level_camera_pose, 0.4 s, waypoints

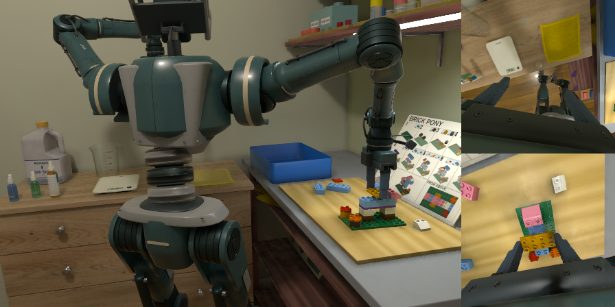R 405 358 1008, -1 100 -1, 12 -1 -99, 62. L -282 63 1444, 0 100 0, 95 0 -32, 110. Base. Camera 465, -1 23 97, 100 4 0
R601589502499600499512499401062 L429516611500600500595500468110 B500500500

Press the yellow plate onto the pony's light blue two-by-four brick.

R601590502500600499511499401053
